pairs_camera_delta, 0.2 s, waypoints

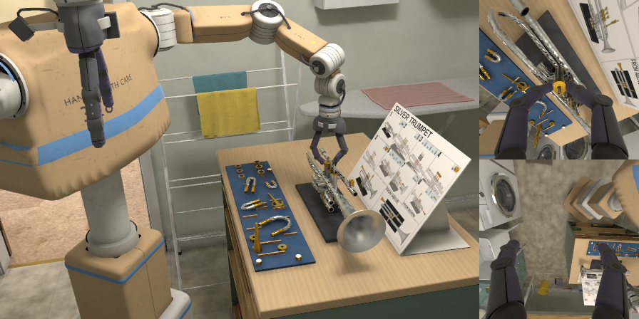R -187 -61 635, 6 89 45, -17 -43 89, 126, tips 0 -74 146, 0 74 147. L 262 4 1373, 6 89 45, 90 15 -41, 17, tips 0 17 146, 0 -17 146. Base. Camera 784, -6 -89 -44

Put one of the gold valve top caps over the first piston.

R: position x=+0 y=-1 z=+0 rotation rx=+0.2 ry=+0.2 rz=+0.4 | L: position x=+0 y=+0 z=-1 rotation rx=+0.6 ry=+9.9 rz=+5.0 grip=-14 thumb thumb_x=+0 thumb_y=+0 thumb_z=+0 index index_x=+0 index_y=+1 index_z=+0 | base forward=+1 left=+0 turn_left=+0.0
